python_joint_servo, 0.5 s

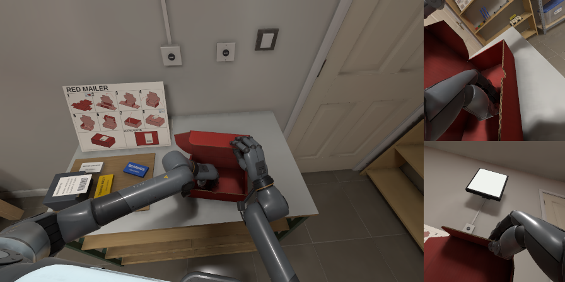R joints -13 5 -30 99 -12 27 22, 523 -6 1028, 76 60 -25, 31 1 95, 0, tips 17 40 123, 24 53 124, 6 56 126, -13 58 123. L joints 15 40 -50 105 43 -45 -11, 470 76 819, 2 0 -100, -50 86 -1, 10, tips 16 -34 123, 25 -60 125, 6 -60 125, -14 -60 121. Torso joints 765. Base. Head 9 50. Camera 120 11 1516, 64 10 -76, 15 -99 0
right.servo_j([-0.228, 0.086, -0.519, 1.723, -0.214, 0.466, 0.389])
right.gripper.move(0.000)
right.move_thumb(0.017, 0.040, 0.123)
right.move_index(0.024, 0.053, 0.124)
right.move_middle(0.006, 0.056, 0.126)
right.move_ring(-0.013, 0.058, 0.123)
left.servo_j([0.262, 0.706, -0.880, 1.826, 0.755, -0.788, -0.194])
left.gripper.move(0.010)
left.move_thumb(0.016, -0.034, 0.123)
left.move_index(0.025, -0.060, 0.125)
left.move_middle(0.006, -0.060, 0.125)
left.move_ring(-0.014, -0.060, 0.121)
torso.move(0.765)
base.move(0.000, 0.000, 0.000)
head.move(0.149, 0.871)

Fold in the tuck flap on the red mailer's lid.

right.servo_j([-0.193, 0.068, -0.505, 1.617, -0.187, 0.530, 0.368])
right.gripper.move(0.001)
right.move_thumb(0.019, 0.041, 0.121)
right.move_index(0.024, 0.060, 0.125)
right.move_middle(0.006, 0.058, 0.125)
right.move_ring(-0.014, 0.057, 0.123)
left.servo_j([0.260, 0.695, -0.891, 1.786, 0.771, -0.763, -0.216])
left.gripper.move(0.015)
left.move_thumb(0.017, -0.029, 0.125)
left.move_middle(0.006, -0.060, 0.124)
torso.move(0.764)
head.move(0.147, 0.871)
